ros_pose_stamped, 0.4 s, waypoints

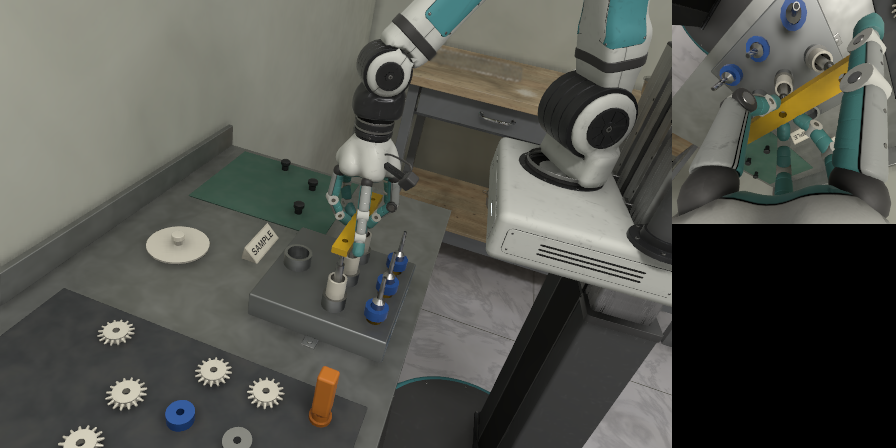R 372 160 190, -3 1 -100, 100 -9 -3, 24, tips 0 -20 146, 100 -32 140, 12 16 146, -12 16 145, -89 -29 145. Base. Camera 274 879 638, 15 -82 -54, -95 -27 15
pose: {position: {x: 0.3721, y: 0.1596, z: 0.1903}, orientation: {x: -0.737, y: -0.676, z: 0.008, w: 0.014}}
gripper: {position: 0.0240}
thumb: {thumb_x: 0.0000, thumb_y: -0.0199, thumb_z: 0.1465}
index: {index_x: 0.0997, index_y: -0.0324, index_z: 0.1402}
middle: {middle_x: 0.0119, middle_y: 0.0158, middle_z: 0.1459}
ring: {ring_x: -0.0123, ring_y: 0.0161, ring_z: 0.1454}
little: {little_x: -0.0891, little_y: -0.0286, little_z: 0.1449}
base: {forward: 0.0000, left: 0.0000, turn_left: 0.000}

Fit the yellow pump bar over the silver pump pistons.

pose: {position: {x: 0.3722, y: 0.1598, z: 0.1804}, orientation: {x: -0.737, y: -0.675, z: 0.010, w: 0.021}}
gripper: {position: 0.0088}
thumb: {thumb_x: 0.0010, thumb_y: 0.0021, thumb_z: 0.1334}
index: {index_x: 0.0995, index_y: -0.0323, index_z: 0.1406}
middle: {middle_x: 0.0067, middle_y: -0.0025, middle_z: 0.1359}
ring: {ring_x: -0.0098, ring_y: 0.0001, ring_z: 0.1380}
little: {little_x: -0.0892, little_y: -0.0286, little_z: 0.1449}
base: {forward: 0.0001, left: 0.0000, turn_left: 0.000}
